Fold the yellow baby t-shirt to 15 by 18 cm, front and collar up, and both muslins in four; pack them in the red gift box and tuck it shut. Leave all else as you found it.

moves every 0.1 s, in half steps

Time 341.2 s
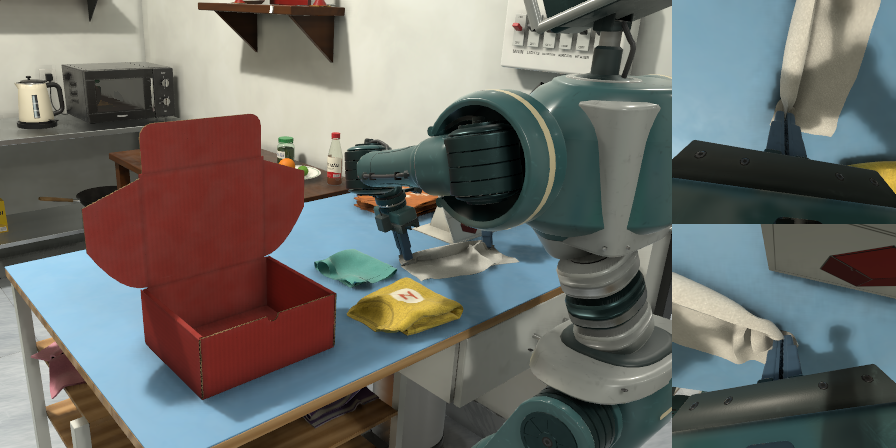C520 R600639607512598484544509590002e659558592 L549640584532595500545485412002e519568512

R493492510506502502500 L494488508503498502500
R490488515508502506500 L489486512506498506500
R491488518511502509500 L487486516507498507500
R488492518512502511500 L488490518508498506500
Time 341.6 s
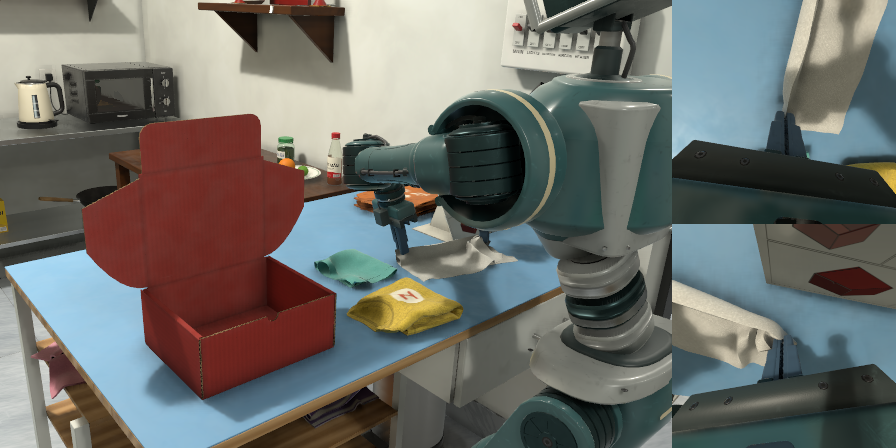C520 R598637611507599491544505589002e660557592 L547637587528596505547491412002e518566512

R488498518513502509500 L487498520508498506500
R490506519513502509500 L488506521508498506500
R491510518512502508500 L490510519508498506500
R493512514510502507500 L492512516507498504500
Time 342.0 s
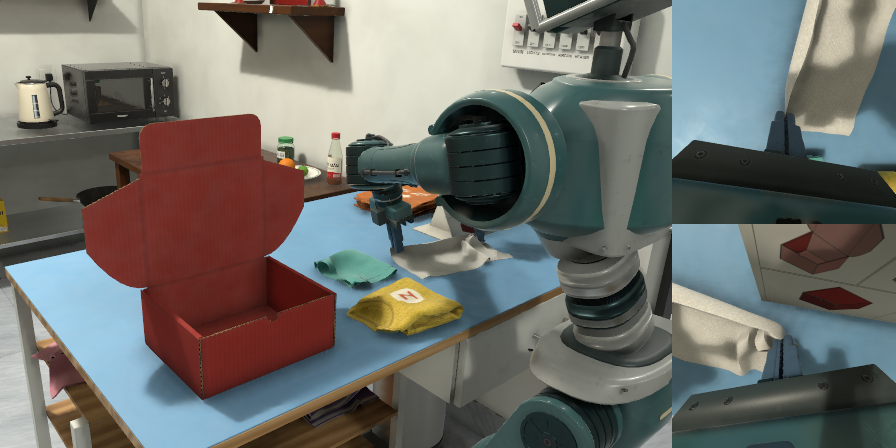C520 R596638615501600500546500589002e662558591 L544638592524596512549499413002e520566513

R495510511508502506500 L494510513
R498506506 L497506508501500503500
hold
hold
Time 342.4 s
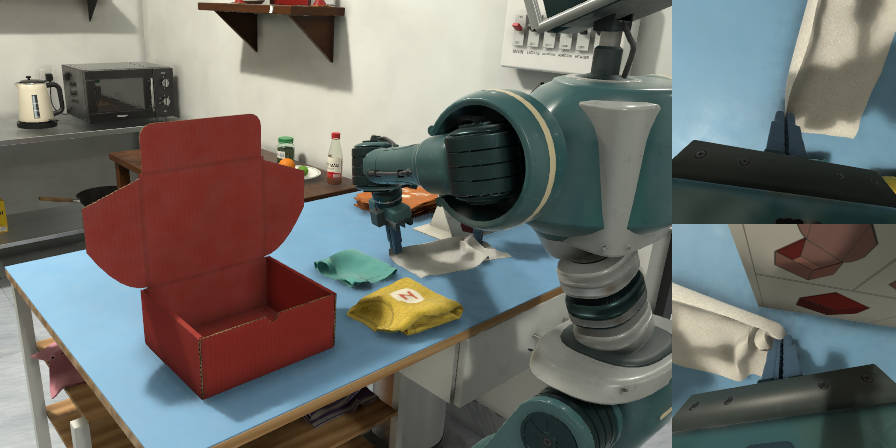C520 R596639616499600503546498589002e662558591 L544639593522597512549500413002e522567514

L500500500
R500500500500498500528
R498498499499498502500
R498496499
R500496500
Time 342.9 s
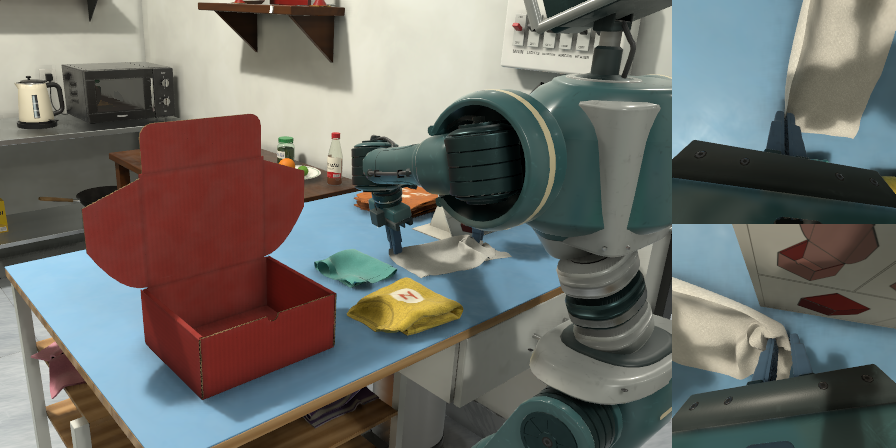C520 R595639616498600502546499589023e662558591 L544639593522597512549500413002e522567514

hold
hold
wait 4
R500492500502502501500
R502482501502504501500
